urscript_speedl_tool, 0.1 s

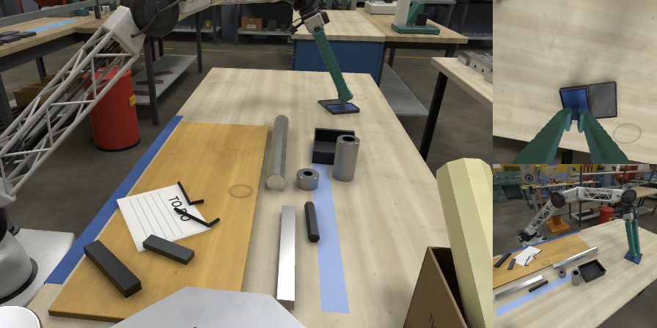R 367 441 1368, 48 88 -1, 3 0 100, 12. Camera 1379, 0 48 88, 100 -1 0

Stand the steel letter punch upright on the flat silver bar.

speedl(in_tool([-0.021, -0.003, -0.037, 0.00, 0.00, 0.00]), a=5)
rq_move(255)
